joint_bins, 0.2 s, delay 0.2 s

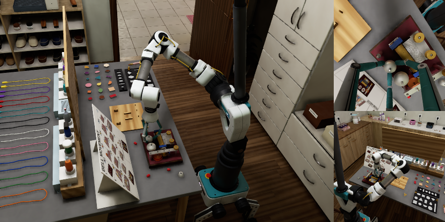R joints 139 32 -120 108 -65 73 135, 507 -59 65, 3 0 -100, -34 94 -1, 36, tips 0 -22 199, 21 14 199, -22 14 200. Torso joints 176. Base. Camera 758 982 1228, -23 -71 -67, -96 26 6

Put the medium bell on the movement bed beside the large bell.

128 128 128 128 128 128 128 60 128 127 128 130 129 128 127 129 128 128 128 128 128
